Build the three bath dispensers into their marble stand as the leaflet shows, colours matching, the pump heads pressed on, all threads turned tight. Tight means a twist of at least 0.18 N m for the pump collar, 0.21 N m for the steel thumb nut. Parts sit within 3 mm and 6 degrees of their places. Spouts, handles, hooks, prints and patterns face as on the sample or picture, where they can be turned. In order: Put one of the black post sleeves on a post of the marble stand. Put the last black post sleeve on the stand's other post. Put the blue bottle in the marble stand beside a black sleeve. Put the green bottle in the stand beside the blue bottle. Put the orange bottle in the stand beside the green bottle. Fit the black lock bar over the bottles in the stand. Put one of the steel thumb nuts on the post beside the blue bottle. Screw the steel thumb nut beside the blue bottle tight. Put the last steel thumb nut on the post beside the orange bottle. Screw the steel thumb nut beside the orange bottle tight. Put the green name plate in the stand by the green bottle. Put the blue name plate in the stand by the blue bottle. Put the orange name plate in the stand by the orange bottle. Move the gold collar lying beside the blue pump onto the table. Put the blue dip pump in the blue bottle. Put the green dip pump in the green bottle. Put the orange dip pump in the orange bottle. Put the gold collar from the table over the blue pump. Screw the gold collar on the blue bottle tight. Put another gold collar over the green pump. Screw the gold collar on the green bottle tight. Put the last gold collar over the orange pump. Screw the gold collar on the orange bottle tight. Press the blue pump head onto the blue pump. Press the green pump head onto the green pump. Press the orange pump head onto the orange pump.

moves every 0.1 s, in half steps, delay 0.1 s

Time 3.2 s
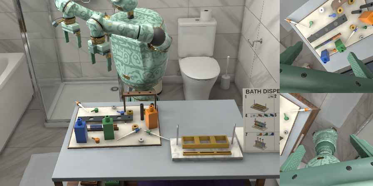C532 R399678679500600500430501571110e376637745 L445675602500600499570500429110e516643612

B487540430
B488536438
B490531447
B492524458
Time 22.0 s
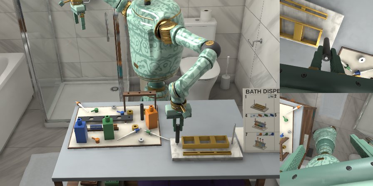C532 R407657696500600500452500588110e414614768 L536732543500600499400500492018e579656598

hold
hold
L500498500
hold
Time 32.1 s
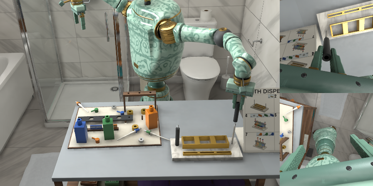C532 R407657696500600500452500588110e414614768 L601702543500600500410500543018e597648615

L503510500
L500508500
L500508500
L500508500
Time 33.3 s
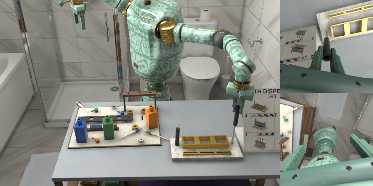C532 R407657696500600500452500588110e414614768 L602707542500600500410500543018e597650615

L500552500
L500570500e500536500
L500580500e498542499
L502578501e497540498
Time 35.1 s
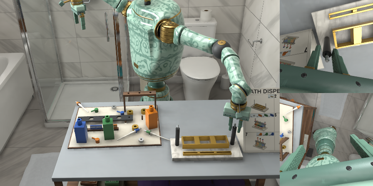C532 R407657696500600500452500588110e414614768 L602732542501600500410501543028e596662613

L480434503497502500500
L458450504497506500512e511482515
L427466507498508503500e509494511
L401480508498512503500e505500506
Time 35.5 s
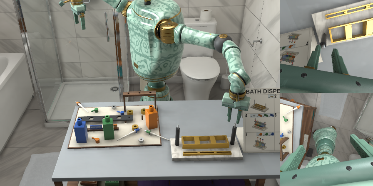C532 R407657696500600500452500588110e414614768 L598719543501600499411501545037e598656616

L390490510496514502500
L387494510496514502500
L387494510497514505500
L384494511497514505500e483506478
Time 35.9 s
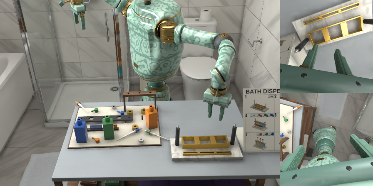C532 R407657696500600500452500588110e414614768 L576716545499600496415502553040e598655616

L384494511497514505500e478512472
L385494509497514505500e475510470
L385494509497514505500e470506466
L387496510497514505500e463506462
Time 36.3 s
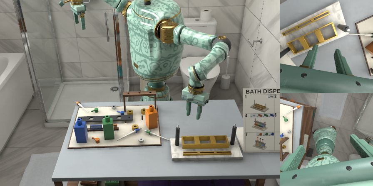C532 R407657696500600500452500588110e414614768 L551715547496600493421501561040e594657611

L387494510497514505500e461504462
L384494511495514504500e455500460
L387494510495514504500e448504456
L387494510498514503500
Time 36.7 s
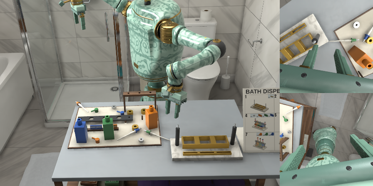C532 R407657696500600500452500588110e414614768 L527714549492599491428501569040e585657603

L387492510497514505500
L389496512497514505500
L387494510497514505500
L387494510497514505500
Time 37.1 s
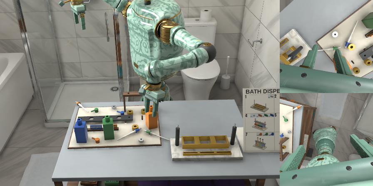C532 R407657696500600500452500588110e414614768 L502713552489599489435501576040e572658594

L387492510497514505500
L384492511497514505500
L386494512498514506500
L386494512498514506500
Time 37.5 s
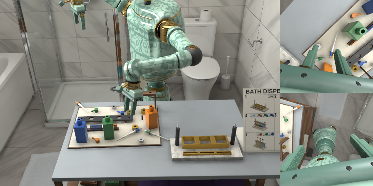C532 R407657696500600500452500588110e414614768 L478711554485598489443501582040e554658587

L387492510497514505500
L387492510495514507500
L387494510495514507500
L390498510497514505500
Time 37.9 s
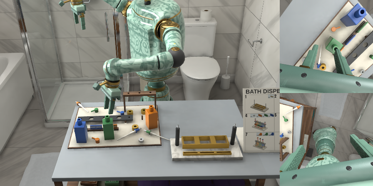C532 R407657696500600500452500588110e414614768 L453710557480597489452500588040e533658585

L393504510497514505500
L398514509498512506500
L420524505498508506500
L447530502498506503500
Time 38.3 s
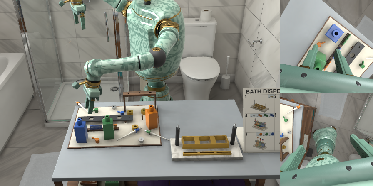C532 R407657696500600500452500588110e414614768 L430711559476597490461500592040e512659589

L471530499
L487526498
L494516498
hold
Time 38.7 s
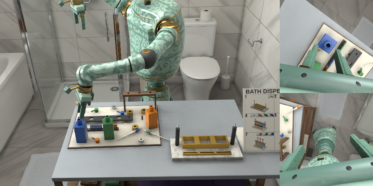C532 R407657696500600500452500588110e414614768 L422718559475596490464500593040e503662592

hold
hold
hold
L500512503
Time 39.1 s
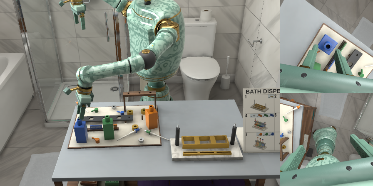C532 R407657696500600500452500588110e414614768 L422718559475596490464500593040e503663593

L497526505
L492540504
L490546500
L491538499
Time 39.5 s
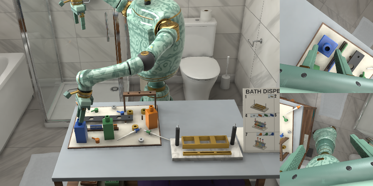C532 R407657696500600500452500588110e414614768 L421725560475596490464500593040e502665593

L496524499
L497510500
L500502500
hold
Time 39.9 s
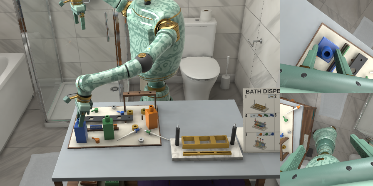C532 R407657696500600500452500588110e414614768 L419730559475596490464500593040e499669595

L502498501499500502476
hold
L503498500500500500500
hold
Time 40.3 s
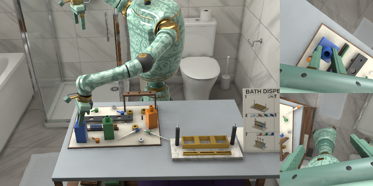C532 R407657696500600500452500588110e414614768 L419730560474596489464500593023e500669595

L500496500
L503484502500500500490
L507470505
L509468504
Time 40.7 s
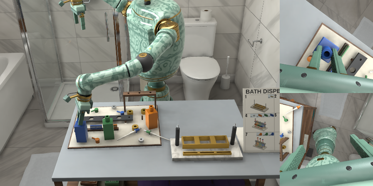C532 R407657696501600500452500588110e414614768 L420728560474596490464500593023e500668595

L509472504
hold
L502494501
hold
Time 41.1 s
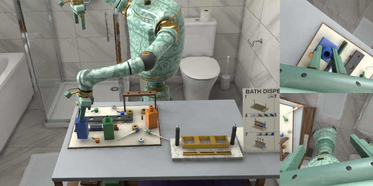C532 R407657696501600500452500588110e414614768 L421724560474596490464500593023e503665593

hold
L499480502
L500460500
L502436501
L506418502500496500500
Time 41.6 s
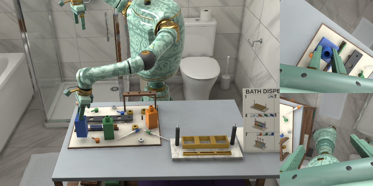C532 R407657696501600500452500588110e414614768 L421720560474596490464500593023e503664593

L518404498500488500500
L535400496500480500500
L561412494500474500500
L585430491502472501500
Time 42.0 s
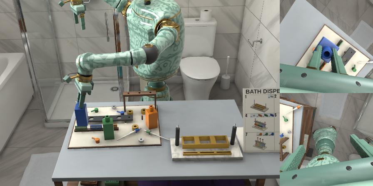C532 R407657696501600500452500588110e414614768 L425701560475596487456501590023e507654591

L604456488502470501500
L614478488501470498500
L617492487501470498500
L617496487500470500500
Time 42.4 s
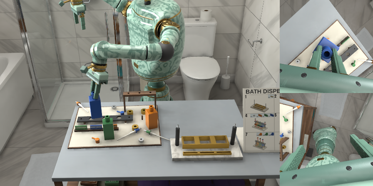C532 R407657696501600500452500588110e414614768 L445691557478596482438500579023e526650586

L619498489500470500500
L617498490501470498500
L617498487501470498500
L617498487500470500500
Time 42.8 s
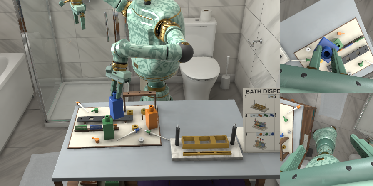C532 R407657696501600500452500588110e414614768 L470690554482596477422500563023e548652586

L617498487500470500500
L619498489501470498500
L617498490501470498500
L619498489500470500500e575524536
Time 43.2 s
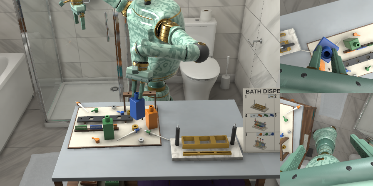C532 R407657696501600500452500588110e414614768 L494690551487596474411500545023e567656591

L617498487500472500500e568526539
L620498487500470500500e564524541
L619496489500470497500e559516542
L620498490500470497500e552516544
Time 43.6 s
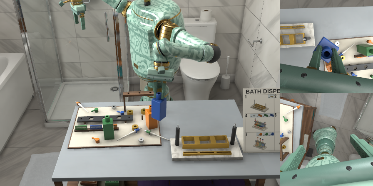C532 R407657696501600500452500588110e414614768 L518689549492596472403499525023e582661600

L620498490500470500500e551508546
Re500496503 L620498487500470500500e552490552
L619496489498470499500e547482551
L617496490498470499500e538486544
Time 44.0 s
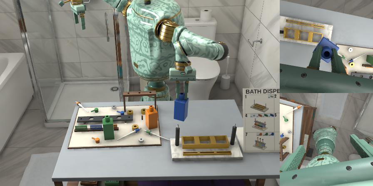C532 R407657696500600500452500588110e414613768 L543689546498596471400499503023e593662610

L617498490498470499500e535482544
L616502489498470499500
L613518490498470499500
L605536491500470500500
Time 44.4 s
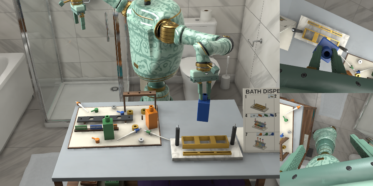C532 R407657696500600500452500588110e414614768 L568689544505596471402499481023e600659619

L582562492501476498500
L560580496500484497500
L531576498498492499500
L514562500
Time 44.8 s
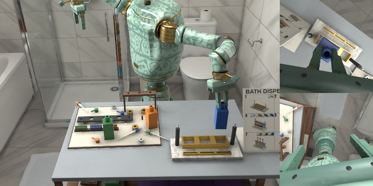C532 R407657696500600500452500588110e414614768 L586702542510596473406500465023e603663624

L503544502
L500532503
L499518502
hold
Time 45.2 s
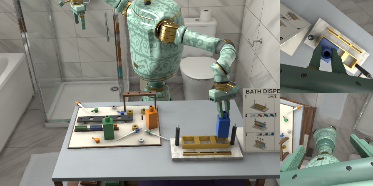C532 R407657696500600500452500588110e414614768 L588713542511596472407500463023e604667626

hold
hold
L500500500
L500506500502498501500
L502510501
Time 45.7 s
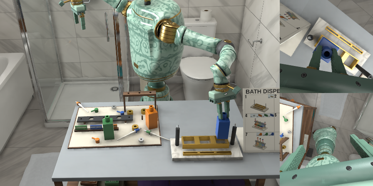C532 R407657696500600500452500588110e414614768 L588714541510596472407500463023e604668626

L502510501
L502510501501498498500
L500510500503498500500
L500510500
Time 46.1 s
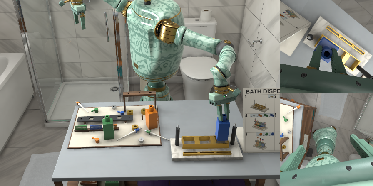C532 R407657696500600500452500588110e414614768 L588716542511596474408500462023e603668625

L499510502
L499508502
L499508502
L500510500
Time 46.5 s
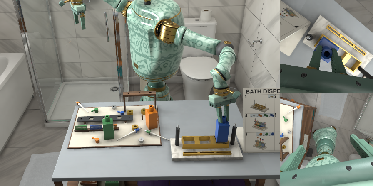C532 R407657696500600500452500588110e414614768 L588719542511596474408500462023e603669625

L502510501
L502510501
L502510501
L500510500
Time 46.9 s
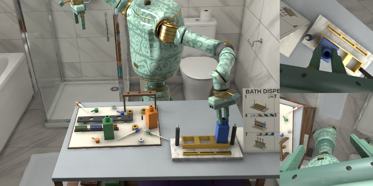C532 R407657696500600500452500588110e414614768 L588721541511596474408500462023e603670625

L499510502
L499510502
L502510501
L502508501
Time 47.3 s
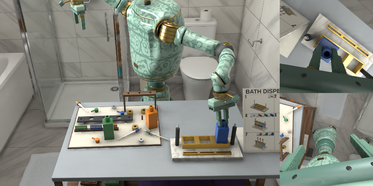C532 R407657696500600500452500588110e414614768 L588724541511596474408500462023e603671625

L500508500
L500510500
L500510500
hold
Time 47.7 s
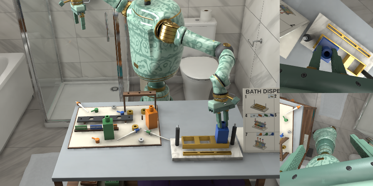C532 R407657696500600500452500588110e414614768 L588726541511596474408500462023e603672625

hold
hold
L500502500502500501510
hold
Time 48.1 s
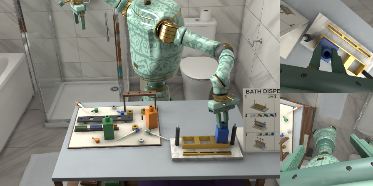C532 R407657696500600500452500588110e414614768 L588726541511596474408500462024e603672625

hold
hold
L500492503
L500478503
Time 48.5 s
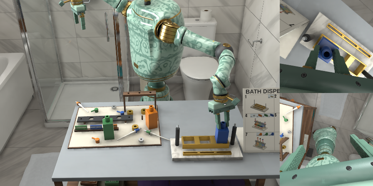C532 R407657696500600500452500588110e414614768 L588727541510596475408500462033e603672625

L497464500e501490498
L489454502
L468456504502500501507
L437468509504500501500
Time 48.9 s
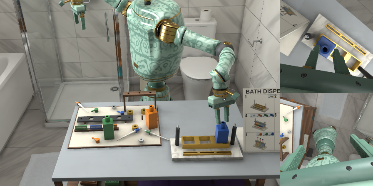C532 R407657696500600500452500588110e414614768 L586719542510596475408500462033e603670625

L409482514504500501500
L395494516506500502500e480496466
L391498518508500503500e475500460
L392500517508500503500e467500460
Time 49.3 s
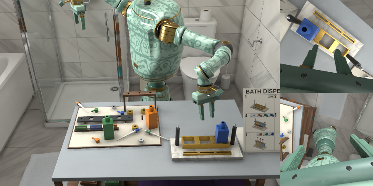C532 R407657696500600500452500588110e414614768 L567716545509597478408500462040e600667620

L391500518507500505500
L391498518507500505500
L391498518506502502500
L392500517506502502500
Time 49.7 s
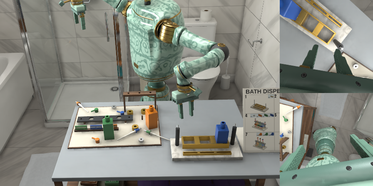C532 R407657696500600500452500588110e414614768 L544716549507598483408500462040e593666610

L392500517507500505500
L392498517507500505500
L394498518508500503500
L391498518508500503500
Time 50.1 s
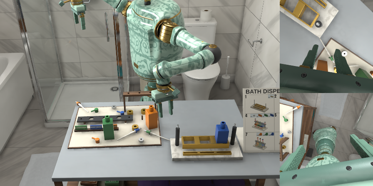C532 R407657696500600500452500588110e414614768 L520716552506599487407500462040e581662599

L392498517505502503500
L390498517505502503500
L391498518507500505500
L391498518507500505500e410476471
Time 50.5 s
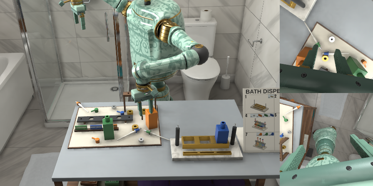C532 R407657696500600500452500588110e414614768 L497715556504600492407501463040e564658590

L392498517505500503500e407474478
L392496517505500503500
L394498518505502503500
L397500517505502503500
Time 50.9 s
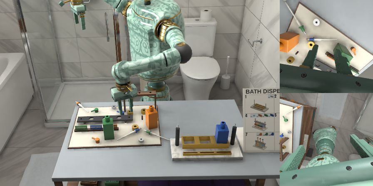C532 R407657696500600500452500588110e414613768 L474715560502600497407501463040e544653586

L411504515505500503500
L427508512505500503500
L450512508
L468514504
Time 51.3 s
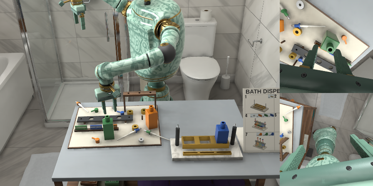C532 R407657696500600500452500588110e414613768 L456717563501600500407501463040e526653586

L483512503
hold
L500502500
hold
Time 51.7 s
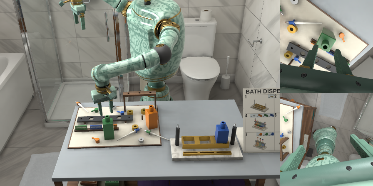C532 R407657696500600500452500588110e414613768 L453719564500600500407501463040e521654587

hold
L502510504
L503526507
L503542507
